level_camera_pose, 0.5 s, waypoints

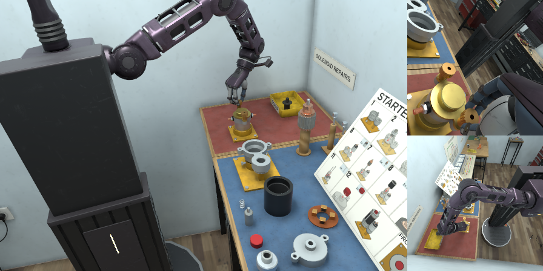R 72 528 988, 0 100 0, -76 0 -65, 16, tips 12 23 104, 21 51 105, 5 53 105, -9 36 47, -18 35 43. Base. Camera 645, -6 56 83, 99 11 0
R518632497500600500424500435016t500500500i500500500m500500500r500500500l500500500 B500500500

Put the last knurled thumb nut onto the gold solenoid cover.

R518632497500600500414500551002t503523491i497487495m500489495r501499500l501499501 B500500501
